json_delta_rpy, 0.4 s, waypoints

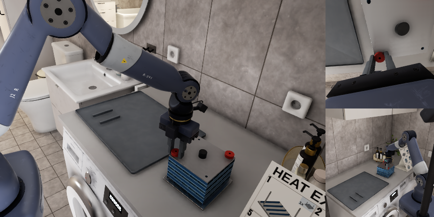R 566 -73 124, -1 0 -100, 40 -92 0, 29. Base. Camera 239 -547 618, 42 75 -51, 88 -47 5

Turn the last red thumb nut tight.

{"arm": {"position": {"x": 0.2, "y": -0.2, "z": -0.6}, "rotation": {"roll": -0.5, "pitch": 0.1, "yaw": -13.1}, "grip": 0.00}, "base": {"forward": -0.1, "left": 0.0, "turn_left": 0.0}}
